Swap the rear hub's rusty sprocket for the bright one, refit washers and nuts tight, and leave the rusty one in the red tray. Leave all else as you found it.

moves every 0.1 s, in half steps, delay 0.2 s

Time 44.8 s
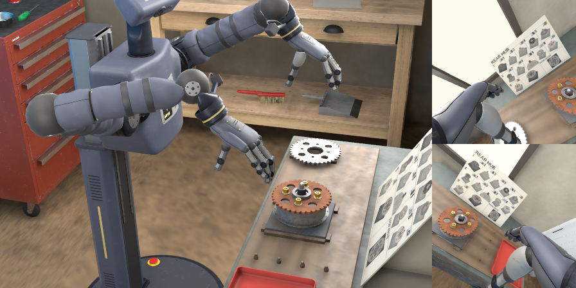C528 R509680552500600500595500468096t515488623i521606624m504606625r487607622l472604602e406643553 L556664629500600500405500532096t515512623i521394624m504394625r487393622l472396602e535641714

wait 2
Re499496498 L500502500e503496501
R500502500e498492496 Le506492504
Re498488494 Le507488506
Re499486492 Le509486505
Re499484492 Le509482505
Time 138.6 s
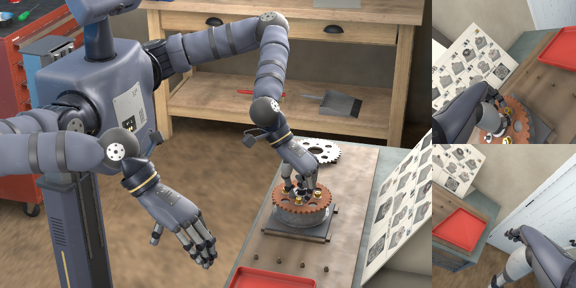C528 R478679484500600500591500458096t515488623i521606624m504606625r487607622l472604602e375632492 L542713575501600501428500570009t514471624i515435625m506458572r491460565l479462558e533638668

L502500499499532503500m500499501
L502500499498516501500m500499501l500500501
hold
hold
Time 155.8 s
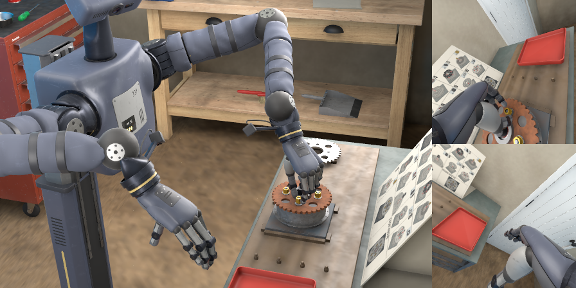C528 R478679484500600500591500458096t515488623i521606624m504606625r487607622l472604602e375632492 L543712575500600500450500586010t515471625i515436626m506456574r490460566l479461560e532637672

L500506500500498500500
Lt500494500i500506500
L498502501500494500500t500496500i501506500
L498500501500472500500t501495498i501505498
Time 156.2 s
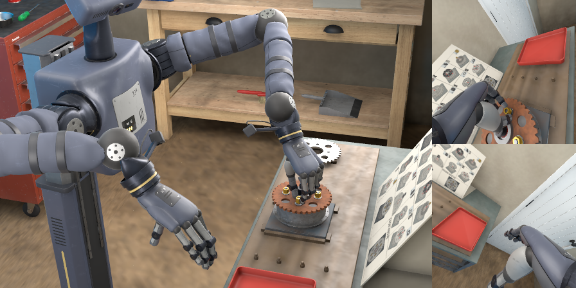C528 R478680484500600500591500458096t515488623i521606624m504606625r487607622l472604602e375632492 L543713575500600500449500586003t515467625i516441626m506456574r490460566l479461560e533638672

L500502500500448500500t502490496i502510496m500500498r500500498l500500498
L500502500500422500500t502485495i502515494m500500497r500500497l501500497e499494451
L500500500500402500500i502515494
L500500500502394499500m500500497r500500497l501499497e490494409
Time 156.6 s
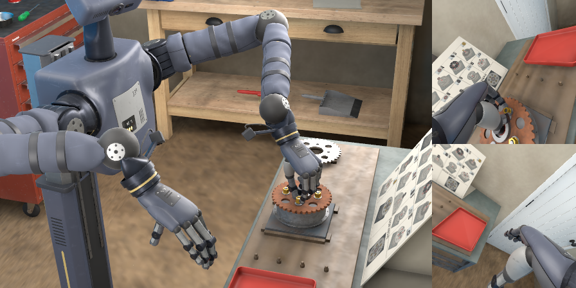C528 R478679484500600500591500458096t515488623i521606624m504606625r487607622l472604602e375632492 L543714575499600500421500562001t515465624i516442625m506456572r490460565l479461558e533637666

L500500500502392499500m500500497r500500497
L500500500502392499500t502486495m500500497l500500498e482506406
L500500500502392499500m500500497r500500497l500500498
L500500500502392499500
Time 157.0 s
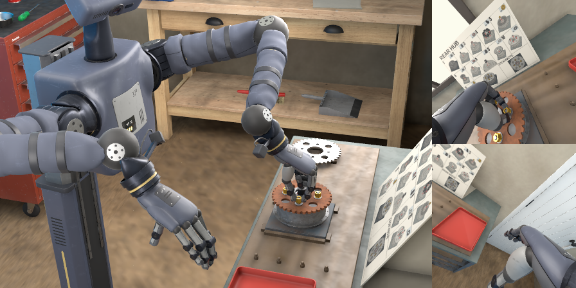C528 R478680484500600500591500458096t515488623i521606624m504606625r487607622l472604602e375632492 L543713575500600500400500497001t514465624i516442625m506456569r490460561l479460555e530638647

L500500500501394502500i502513495m500500497r500500497l500499498e478530427
L500500500501410502500
L500498500500432500500m500500497r500499498l500499498
L500500500500462500500
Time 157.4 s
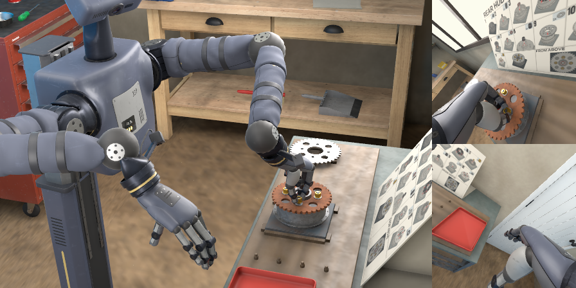C528 R478680484500600500591500458096t515488623i521606624m504606625r487607622l472604602e375632492 L543713575500600500437500422001t514465624i516442625m507456566r491460558l479460553e526644632

L500500500
Lt503486495m500499498r499499499l500499499
hold
Lt502489497i502510497
